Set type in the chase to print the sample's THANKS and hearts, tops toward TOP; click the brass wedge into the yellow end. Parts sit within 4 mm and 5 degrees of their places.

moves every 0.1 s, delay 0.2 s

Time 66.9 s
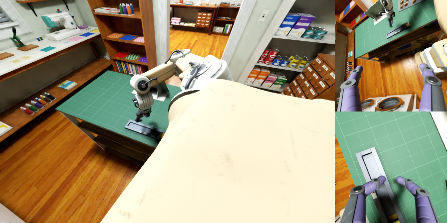C550 R462636354480594528571494571029t500477646i500522647e515552365 L430558242496577563576543452126t500575646i500426647e405506152 E430550

R570493499502501494500
R567493499502501493500
R562494500502501493500
R544495500501501495500
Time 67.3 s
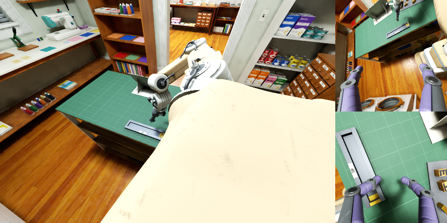C550 R486634354485594529571490570045t500469646i500530647e531543367 L430558242496577563576543452126t500575646i500426647e405506152 E430550

R525497499500501497500
R512498499
hold
hold
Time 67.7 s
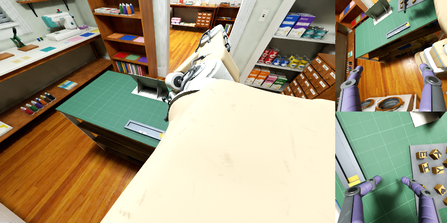C550 R506633354492595531571483569045t500469646i500531647e543534365 L429558242496577563576543452126t500575646i500426647e405506152 E430550

hold
hold
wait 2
R505499501500502500500t500503499i500496499
R511501505500505500500t500506499i500491498
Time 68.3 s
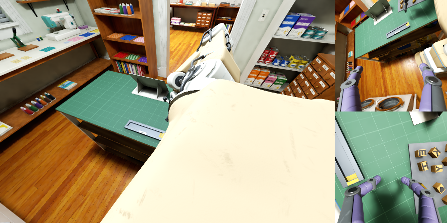C550 R507633354493595531571483568045t500469646i500531647e544533364 L430558242496577563576543452126t500575646i500426647e405506152 E430550

R526504513499512501500t500502500i500497500
R540506522499520502500t500499501i500502501
R552507529500525503500
R559508533501528503500
